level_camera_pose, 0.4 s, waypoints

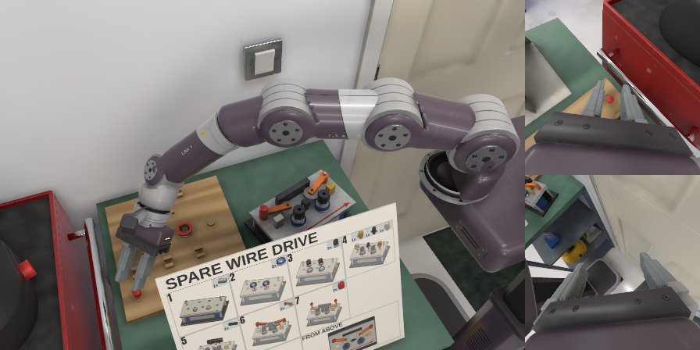R 678 696 860, -66 74 9, 23 9 97, 94. L -256 797 389, -33 69 -64, -88 2 47, 31. Base. Camera 884, 0 77 63, 100 0 0
R669674465434574509523509597094 L436699347467569436412502547031 B500500500

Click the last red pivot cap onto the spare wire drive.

R670674465 L435713347465569436412501548031
